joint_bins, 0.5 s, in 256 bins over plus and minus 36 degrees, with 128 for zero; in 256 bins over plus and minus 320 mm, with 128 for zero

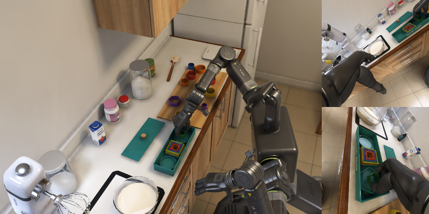R joints -42 132 58 122 91 -45 36, 451 -122 46, 0 0 -100, 78 63 0, 17, tips 14 25 124, 15 69 125, 7 45 63, -10 43 56, -22 42 50. L joints 141 79 -67 107 112 -112 20, 302 374 284, 0 0 -100, -94 34 0, 96, tips 15 12 123, 21 -106 124, 4 -106 125, -13 -107 122, -28 -104 102. Torso joints 202. Base. Camera 372 1023 1331, 11 -72 -69, -99 -10 -6

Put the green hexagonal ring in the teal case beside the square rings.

125 128 125 129 121 132 132 5 128 128 128 128 128 128 128 128 128 128 128 128 128 128 128 128 128 128 128 128 128 128 255 128 128 128 128 128 128 128 128 128 128 128 128 128 128 128 128 128 128 128
